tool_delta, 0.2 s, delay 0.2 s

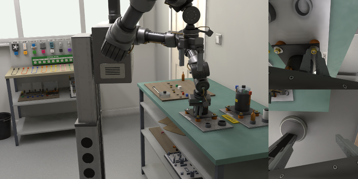R 229 274 1290, 0 100 0, 47 0 -88, 110. L 334 613 1608, 1 94 34, -100 0 4, 13. Base. Camera 666, -1 28 96, 100 3 0

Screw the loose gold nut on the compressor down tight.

R499500500 L501498500533499589497 B500500500
